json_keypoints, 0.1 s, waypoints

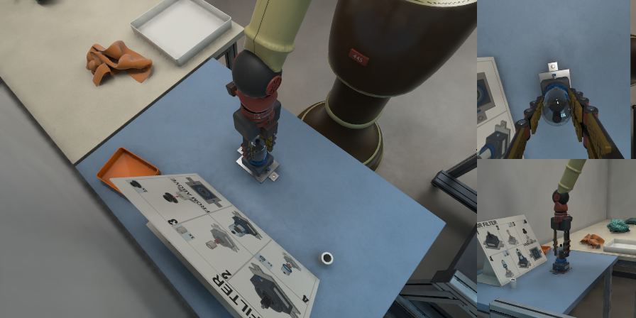R 621 -1 93, 0 0 -100, -100 6 0, 46. Base. Camera 847 224 717, -25 -35 -90, -72 69 -6
{"arm": {"points": [621.6, -1.2, 213.4, 653.9, -3.3, 93.3, 588.5, 0.9, 93.5]}, "base": [0.0, 0.0, 0.000]}

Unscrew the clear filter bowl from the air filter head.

{"arm": {"points": [620.6, -1.3, 213.4, 646.3, 8.9, 93.3, 594.0, -12.1, 93.6]}, "base": [0.5, 0.0, 0.000]}
